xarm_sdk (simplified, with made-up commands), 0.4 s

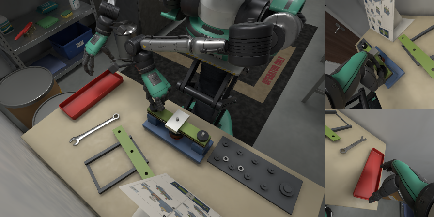R 404 -341 956, 0 2 -100, 98 -19 0, 96, tips 15 -12 123, 21 106 124, 4 106 125, -13 107 122, -28 104 102. L 440 -22 954, 2 0 -100, -27 -96 0, 4, tips 20 -33 107, 18 -59 108, 7 -45 62, -10 -43 56, -22 -42 51. Base. Camera 772 282 1542, -46 -38 -80, -60 80 -3
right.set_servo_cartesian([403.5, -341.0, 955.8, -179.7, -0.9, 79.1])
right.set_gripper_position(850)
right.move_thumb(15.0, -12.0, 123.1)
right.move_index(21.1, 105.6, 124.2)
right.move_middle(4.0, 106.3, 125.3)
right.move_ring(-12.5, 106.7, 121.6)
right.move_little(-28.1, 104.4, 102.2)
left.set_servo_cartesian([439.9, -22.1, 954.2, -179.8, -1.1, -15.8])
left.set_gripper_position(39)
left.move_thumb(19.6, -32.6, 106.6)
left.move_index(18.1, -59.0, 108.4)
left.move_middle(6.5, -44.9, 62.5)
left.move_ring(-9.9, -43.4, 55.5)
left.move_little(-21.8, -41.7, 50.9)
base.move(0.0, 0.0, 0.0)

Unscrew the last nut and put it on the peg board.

right.set_servo_cartesian([403.9, -340.8, 955.7, -179.7, -0.8, 79.1])
left.set_servo_cartesian([442.5, -21.5, 955.1, -180.1, 0.1, -35.2])
left.set_gripper_position(75)
left.move_thumb(19.7, -29.0, 105.9)
left.move_index(17.9, -62.0, 107.8)
left.move_middle(6.6, -44.9, 62.4)
left.move_ring(-10.0, -43.7, 55.3)
left.move_little(-21.4, -41.7, 50.9)
base.move(-0.2, 0.0, 0.0)
